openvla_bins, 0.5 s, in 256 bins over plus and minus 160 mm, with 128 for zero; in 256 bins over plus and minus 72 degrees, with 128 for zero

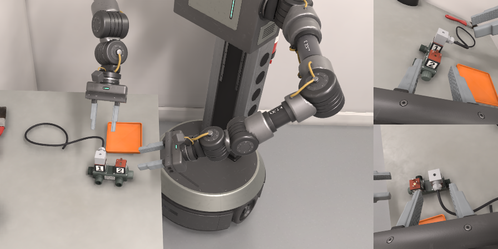R -235 6 1442, -10 99 -1, -99 -10 -4, 45. L -122 94 1436, -95 20 24, -1 -80 60, 46. Camera 1150, 9 -72 -68

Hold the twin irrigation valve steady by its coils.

129 129 128 128 128 128 105 122 133 132 114 128 135 106
